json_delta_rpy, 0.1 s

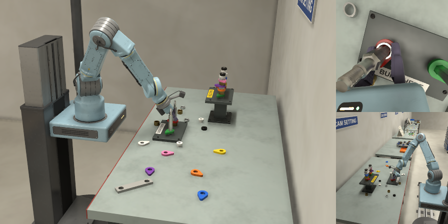R 494 -49 56, 50 28 -82, 50 -86 1, 25. Base. Camera 790 -1773 783, -17 91 -37, 98 20 2

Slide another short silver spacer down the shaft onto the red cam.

{"arm": {"grip": 0.22}}
